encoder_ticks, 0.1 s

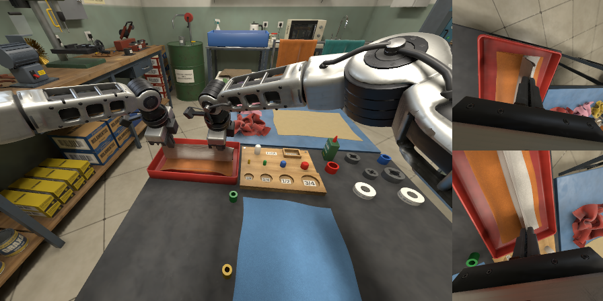R joints 104 -2 -119 64 -83 63 -19, 577 18 90, 34 -3 -94, 93 -10 35, 2. L joints 93 36 -100 81 80 -68 -47, 593 187 90, 35 -3 -94, 93 -9 35, 2. Torso joints 374. Base. Head 0 39. Camera 126 0 438, 78 0 -63, 0 -100 0
3233,2030,690,2772,1105,2764,1829,2,3111,2454,915,2967,2959,1278,1508,2,374,0,0,2048,2048,2492

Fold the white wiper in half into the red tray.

3228,2033,678,2809,1087,2748,1867,0,3098,2472,907,3004,2937,1289,1535,1,374,0,0,2048,2049,2492
